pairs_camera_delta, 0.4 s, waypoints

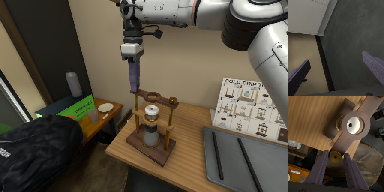R -37 -42 465, 0 87 50, -19 49 -85, 37. L 185 891 11, 85 35 40, -41 91 6, 128. Base. Head -24 30. Camera 1381, 0 -87 -50

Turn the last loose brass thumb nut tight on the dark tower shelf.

R: position x=+0 y=+0 z=+1 rotation rx=+0.1 ry=-41.6 rz=-24.3 | L: position x=+0 y=+0 z=+0 | base forward=+0 left=+0 turn_left=+0.0 | head pan=+0.1 tilt=+0.1
